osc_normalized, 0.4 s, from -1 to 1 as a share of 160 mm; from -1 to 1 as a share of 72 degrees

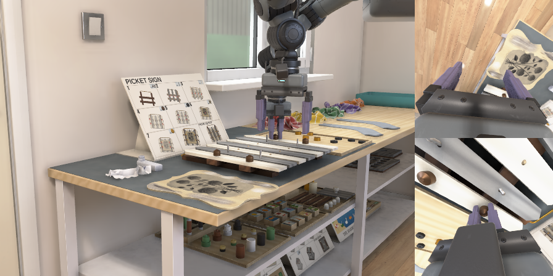R 349 -271 55, 0 0 -100, 94 35 0, 21. L 278 305 182, 0 0 -100, 98 -18 0, 94. Base. Camera 195 1369 354, 24 -95 -19, -97 -24 0

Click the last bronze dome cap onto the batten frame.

[0.000, 0.000, 0.000, 0.000, 0.000, 0.000, 0.24, 0.000, 0.000, 0.000, 0.000, 0.000, 0.000, -1.00, 0.000, 0.000, 0.000]
